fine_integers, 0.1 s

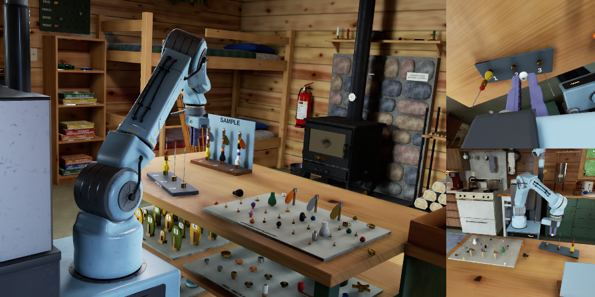R 540 308 154, 0 -1 -100, -27 -96 1, 12. Base. Camera -427 -871 432, 67 72 -19, 74 -67 6
54023,30768,15439,30999,-4235,50,1196,0,0,0

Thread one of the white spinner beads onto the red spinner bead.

53189,36593,16709,31026,-4215,50,926,-1,18,0
